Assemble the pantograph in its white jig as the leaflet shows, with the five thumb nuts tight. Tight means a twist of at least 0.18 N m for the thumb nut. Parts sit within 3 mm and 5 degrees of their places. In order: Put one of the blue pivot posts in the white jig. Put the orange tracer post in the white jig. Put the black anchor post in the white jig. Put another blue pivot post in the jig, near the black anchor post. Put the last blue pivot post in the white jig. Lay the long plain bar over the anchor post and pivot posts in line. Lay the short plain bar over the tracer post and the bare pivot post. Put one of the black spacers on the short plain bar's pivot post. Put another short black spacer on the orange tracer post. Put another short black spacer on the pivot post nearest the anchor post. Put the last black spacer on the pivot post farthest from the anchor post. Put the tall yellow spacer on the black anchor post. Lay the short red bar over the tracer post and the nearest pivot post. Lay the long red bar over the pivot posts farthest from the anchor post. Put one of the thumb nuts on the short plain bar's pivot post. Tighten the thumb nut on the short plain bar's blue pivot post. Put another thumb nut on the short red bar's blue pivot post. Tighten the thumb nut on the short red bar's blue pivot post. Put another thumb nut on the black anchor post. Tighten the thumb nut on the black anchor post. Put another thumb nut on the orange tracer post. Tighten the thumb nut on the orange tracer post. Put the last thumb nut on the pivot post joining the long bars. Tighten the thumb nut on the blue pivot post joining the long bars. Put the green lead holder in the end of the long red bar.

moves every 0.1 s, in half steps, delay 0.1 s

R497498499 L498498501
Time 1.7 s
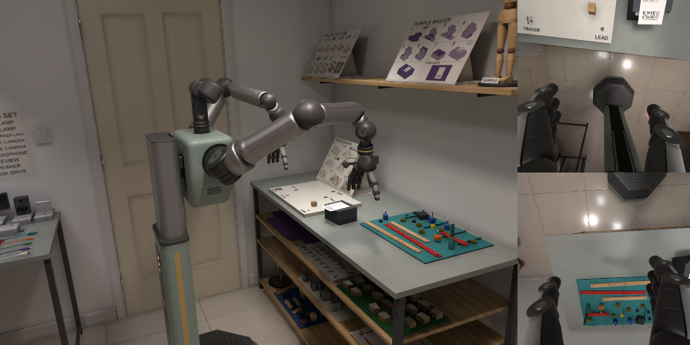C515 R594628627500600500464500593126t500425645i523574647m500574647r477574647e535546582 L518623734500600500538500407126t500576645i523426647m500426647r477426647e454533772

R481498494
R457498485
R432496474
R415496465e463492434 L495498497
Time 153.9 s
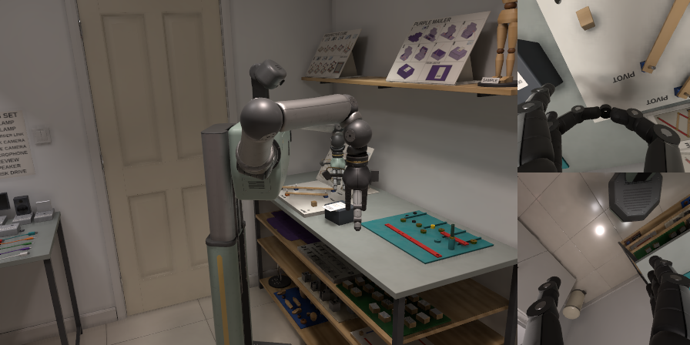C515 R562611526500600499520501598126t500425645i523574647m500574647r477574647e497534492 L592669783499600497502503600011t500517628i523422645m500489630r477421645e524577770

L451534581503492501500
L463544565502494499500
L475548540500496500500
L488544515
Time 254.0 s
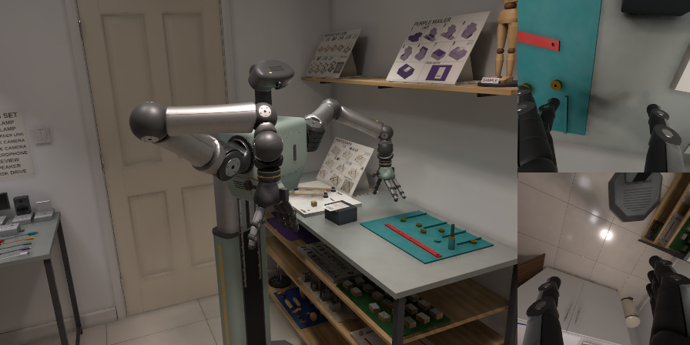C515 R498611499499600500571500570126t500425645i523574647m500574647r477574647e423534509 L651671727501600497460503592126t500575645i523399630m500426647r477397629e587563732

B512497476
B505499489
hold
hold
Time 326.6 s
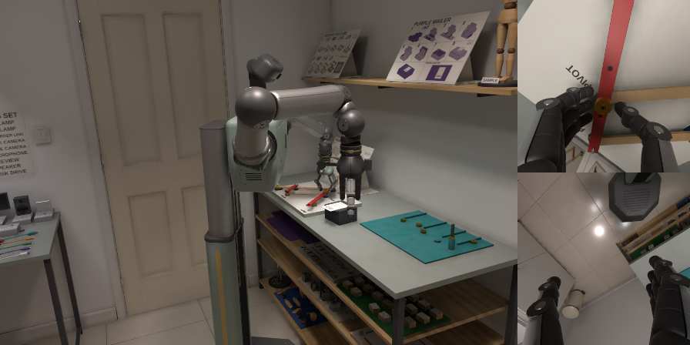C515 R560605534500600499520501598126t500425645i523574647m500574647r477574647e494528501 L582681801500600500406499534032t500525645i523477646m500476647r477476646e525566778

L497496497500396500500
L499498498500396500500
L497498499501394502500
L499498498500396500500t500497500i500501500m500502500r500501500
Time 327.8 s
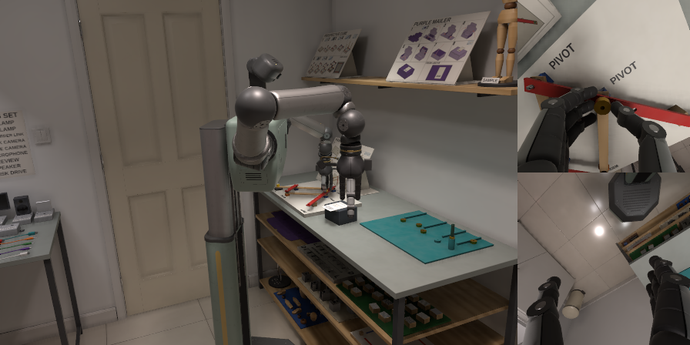C515 R560605534500600499520501598126t500425645i523574647m500574647r477574647e494528501 L582681801499600500463500407022t500518645i523482646m500479647r477483646e524568779

L498496501502582499500r500503499
L497496499502602499500t500491497i500502500m500511498
L497496499500604500500m500511497r500502500
L497496499499606498500e500502500
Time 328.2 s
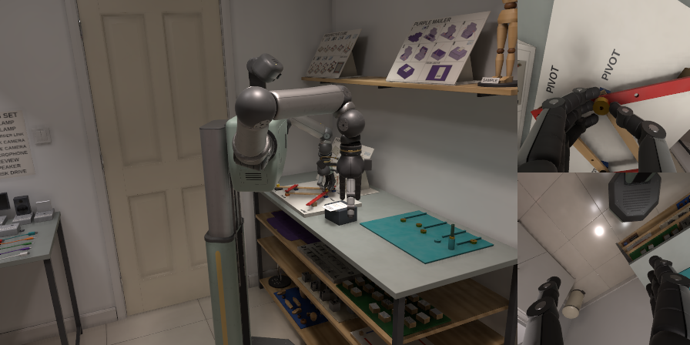C515 R560605534500600499520501598126t500425645i523574647m500574647r477574647e494528501 L582681801499600501412500452020t500516644i523486645m500478647r477486645e524567779

L498498501499606498500t500491497i500501500m500512497r500502500
L498498501500604500500
L499498498500606500500
L499496498500606500500
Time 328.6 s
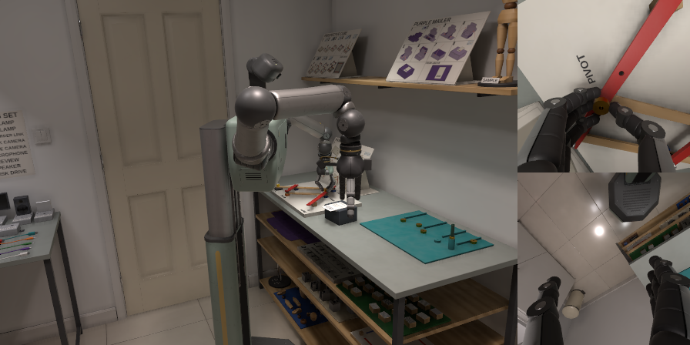C515 R560605534500600499520501598126t500425645i523574647m500574647r477574647e494528501 L582681801500600500404500528020t500516644i523487645m500478647r477488645e525566779

L499496498500606500500t500493497
L497498499500604500500t500494498m500511497r500499500
L497498499500604500500
L499496498500606500500t500495499i500499501r500498501
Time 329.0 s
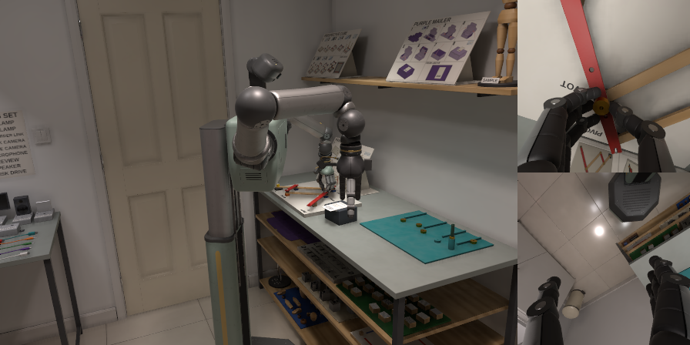C515 R560605534500600499520501598126t500425645i523574647m500574647r477574647e494528501 L582681801499600500452499588021t500516644i523487645m500478647r477488645e526565778

L499498498500606500500
L499498498499604498500m500510497e498500501
L499498498499604498500m500508498
L497498499500604500500t500495498i500499500m500507498r500499500
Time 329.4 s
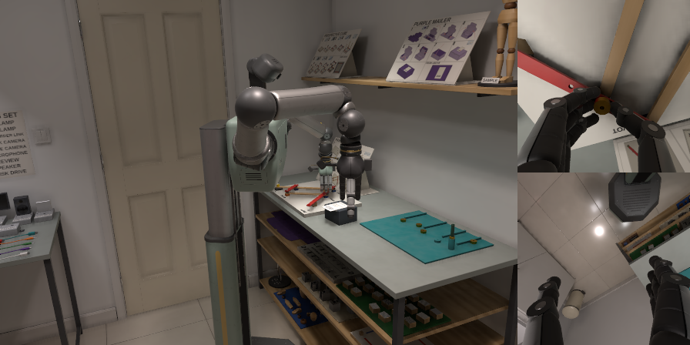C515 R560605534500600499520501598126t500425645i523574647m500574647r477574647e494528501 L583681801499600500528500596021t500518645i523486646m500479647r477487646e526565778

L497498499502604499500t500496499
L497498499500606500500t500497499i500498500m500506498r500498500
L497498497500606500500
L499498496499606498500m500507498
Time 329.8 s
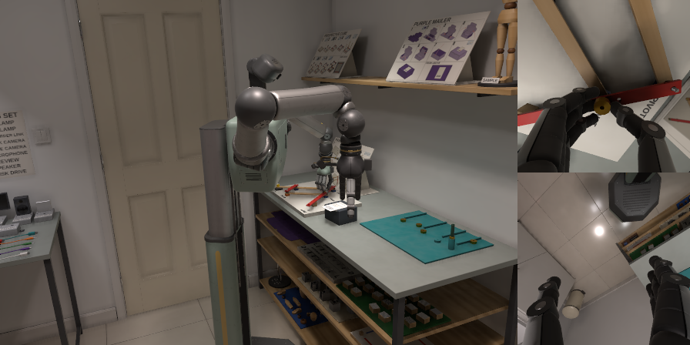C515 R560605534500600499520501598126t500425645i523574647m500574647r477574647e494528501 L583681801499600500588501548021t500518645i523484646m500479647r477485646e527564778

L497496499499604498500t500495498m500508497e498500501
L497498499500604500500t500493498i500501500r500501500
L499498496500604500500i500502500r500502500
L497498497499606498500t500492497m500509497
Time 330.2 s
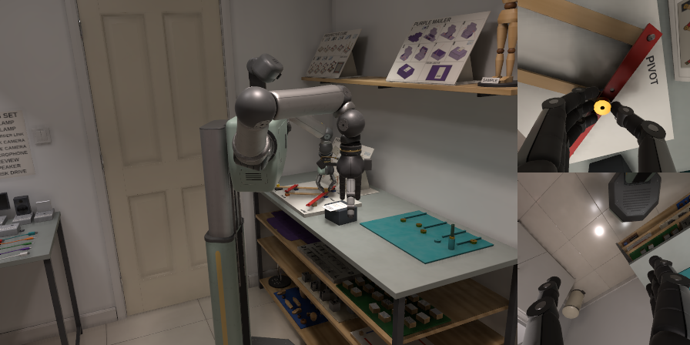C515 R560605534500600499520501598126t500425645i523574647m500574647r477574647e494528501 L583681801499600500596501473021t500518645i523485646m500479647r477485646e527564778

L497496497499604498500
L495496497502604499500t500493498
L496498499502596499500t500495499m500506499
L497498499500562500500t500499500m500502500
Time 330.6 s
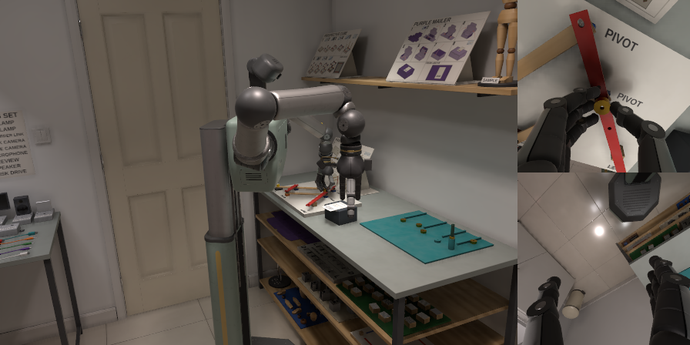C515 R560605534500600499520501598126t500425645i523574647m500574647r477574647e494528501 L583681801499600501551501414021t500518645i523486646m500479647r477486646e528562778

Lt500501500i500499500m500499500r500499500
hold
Li500498500m500499499r500498500
Lt500501500i500498500r500498500
Lt500503500i500496500m500497500r500496500
Lt500507499i500493500m500495500r500493500
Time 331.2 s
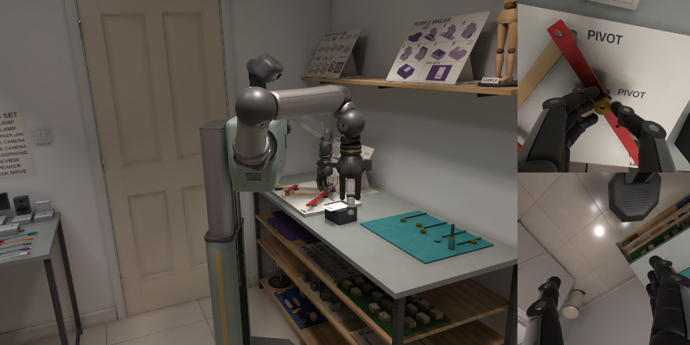C515 R560605534500600499520501598126t500425645i523574647m500574647r477574647e494528501 L583681801499600501542501409025t500520645i523484646m500478647r477485646e528562778

Lt500507499i500493501m500496500r500493501
Lt500505500m500498500r500494501
Lt500502500m500501500
Lm500502500
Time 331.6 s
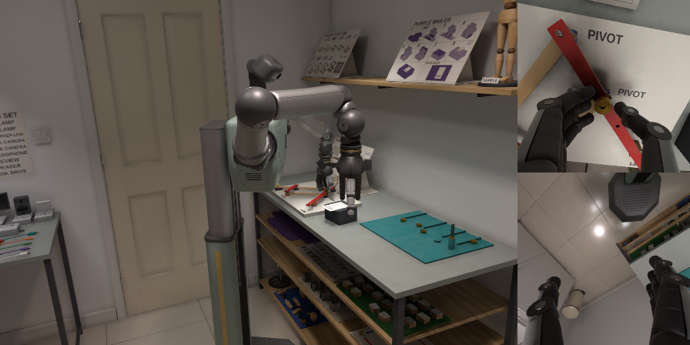C515 R560605534500600499520501598126t500425645i523574647m500574647r477574647e494528501 L582681801499600501543501410035t500526645i523477647m500474647r477477646e528562778

Li500499500m500502500
hold
hold
L497496499500460500500
L498496501500418500500
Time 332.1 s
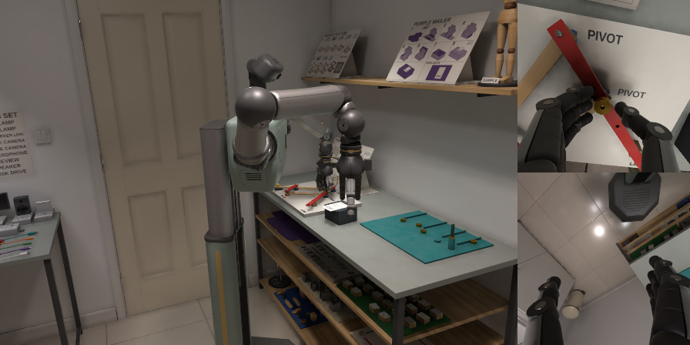C515 R560605534500600499520501598126t500425645i523574647m500574647r477574647e494528501 L582681801499600501552501415033t500526645i523476647m500476647r477477646e528562778

L498498501500400500500
L497498499500400500500
L497498499502400499500
L498498501502400499500e492510503
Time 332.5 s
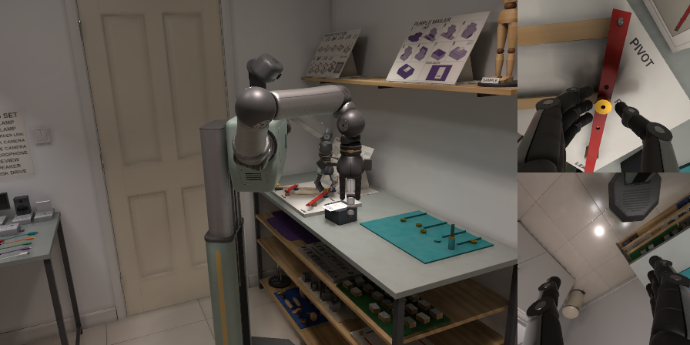C515 R560605534500600499520501598126t500425645i523574647m500574647r477574647e494528501 L582681801499600501596501473033t500526645i523476647m500476647r477477646e527563778

L500498500500398500500
L499498498500400500500
L496498499500398500500
L498496501500398500500
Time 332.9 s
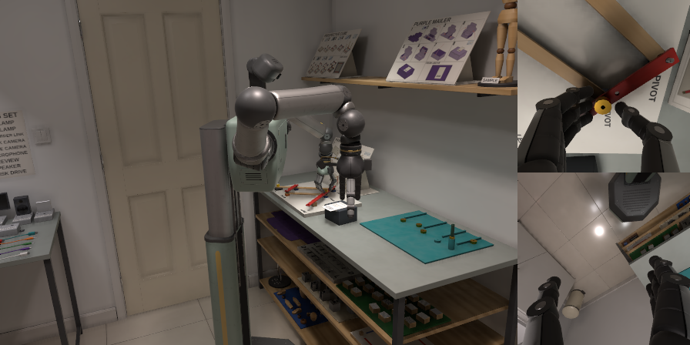C515 R560605534500600499520501598126t500425645i523574647m500574647r477574647e494528501 L582681801499600501589500546033t500526645i523476647m500476647r477477646e526564778

L498496501500400500500
L496498499501400502500
L496498499501400502500
L497498499500400500500
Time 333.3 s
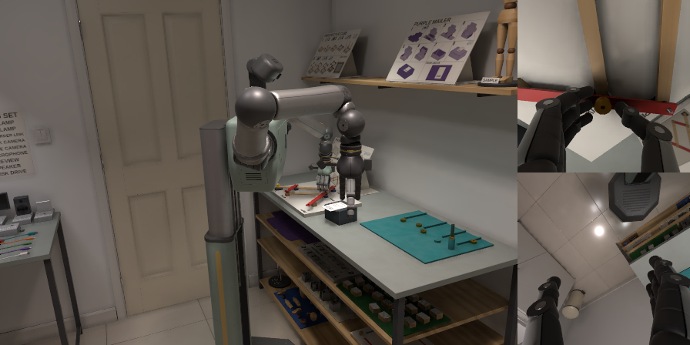C515 R560605534500600499520501598126t500425645i523574647m500574647r477574647e494528501 L582681801499600501533500595033t500526645i523476647m500476647r477477646e526565778

L497498499500400500500
L497496499500398500500
L497496499502400499500
L497498499502398499500t500498500i500502500m500502500r500501500e494508502
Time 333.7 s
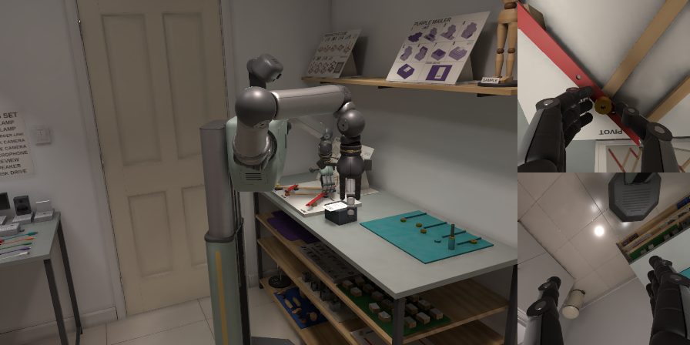C515 R560605534500600499520501598126t500425645i523574647m500574647r477574647e494528501 L582680801499600501459499591033t500526645i523476647m500476647r477477646e526565778

L497498499500400500500t500495500i500505500m500505500r500505500
L497498499500406500500
L496498499500442500500t500495500i500505500m500505500r500505500
Lt500495500i500505500m500505500r500505500
